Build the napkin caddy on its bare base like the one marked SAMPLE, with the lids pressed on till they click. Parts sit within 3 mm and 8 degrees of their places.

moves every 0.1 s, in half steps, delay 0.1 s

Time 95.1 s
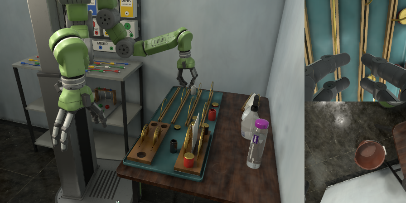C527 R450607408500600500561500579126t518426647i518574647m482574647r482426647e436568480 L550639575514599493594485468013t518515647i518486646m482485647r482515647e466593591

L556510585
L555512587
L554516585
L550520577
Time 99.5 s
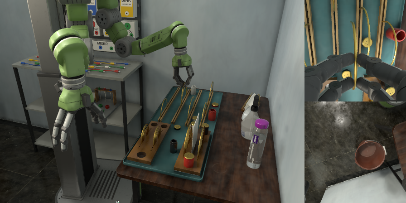C527 R450607408500600500561500579126t518426647i518574647m482574647r482426647e436568480 L539626544515599495594484468000t518508646i518492647m482492647r482508647e467591584

L451490411
L451492411
L451492411
L450494410
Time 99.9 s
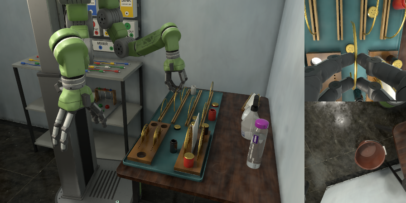C527 R450607408500600500561500579126t518426647i518574647m482574647r482426647e436568480 L528625523515599495594484468000t518508646i518492647m482492647r482508647e467590577

L450498410
L451500411
L453506413
L454514417
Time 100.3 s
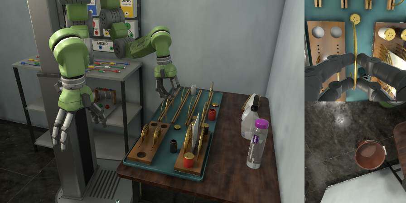C527 R450607408500600500561500579126t518426647i518574647m482574647r482426647e436568480 L518625503515599496594485468000t518508646i518492647m482492647r482508647e467587567

L459524427
L466536440
L476548460
L486554477
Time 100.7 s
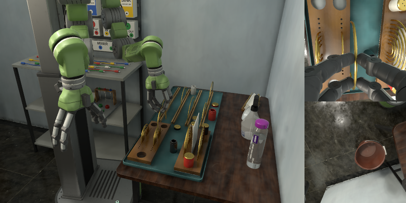C527 R450607408500600500561500579126t518426647i518574647m482574647r482426647e436568480 L510631487515599496594485468000t518508646i518492647m482492647r482508647e466585558

L494554492
L498550499
L499536502
L499520502
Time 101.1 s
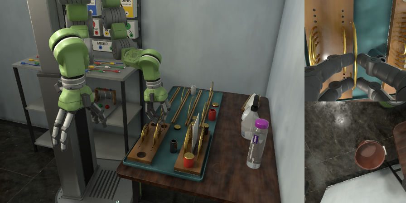C527 R450607408500600500561500579126t518426647i518574647m482574647r482426647e436568480 L509643485514599495594485468000t518508646i518492647m482492647r482508647e466587557

L499508504
L499502504
hold
hold
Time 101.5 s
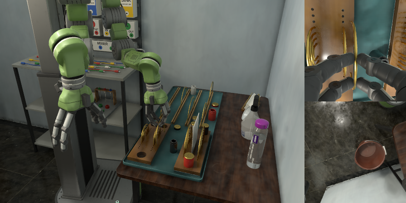C527 R450607408500600500561500579126t518426647i518574647m482574647r482426647e436568480 L509645485515599495594485468000t518508646i518492647m482492647r482508647e466587557

L497498503
L494498505
L492500506
L487500509498500499500
L487498509498498501500
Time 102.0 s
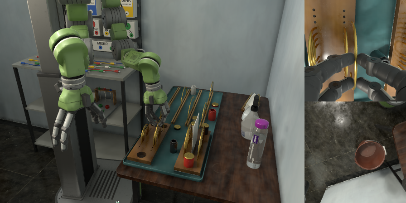C527 R450607408500600500561500579126t518426647i518574647m482574647r482426647e436568480 L508645485515599495593485468000t518508646i518492647m482492647r482508647e465587558

L487500509
L489500507
L494500505498500499500
L497498503
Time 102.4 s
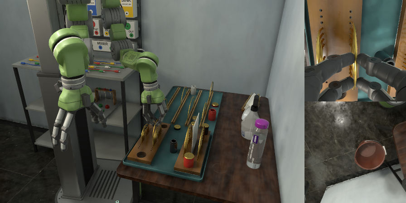C527 R450607408500600500561500579126t518426647i518574647m482574647r482426647e436568480 L505645487514599494594485469000t518508646i518492647m482492647r482508647e464589560

hold
hold
hold
L498500501
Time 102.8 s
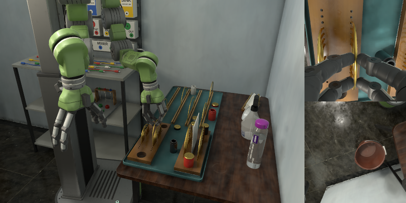C527 R450607408500600500561500579126t518426647i518574647m482574647r482426647e436568480 L505645487514599493594484469000t518508646i518492647m482492647r482508647e463589561

L498502499
L496504499
L496504499
L498504501
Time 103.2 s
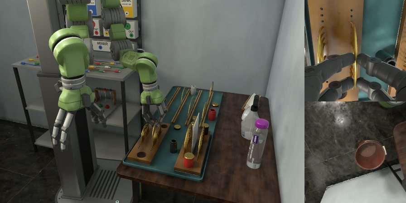C527 R450607408500600500561500579126t518426647i518574647m482574647r482426647e436568480 L505646486514599493594484469000t518508646i518492647m482492647r482508647e463589561

L499502502
hold
L499500502
hold
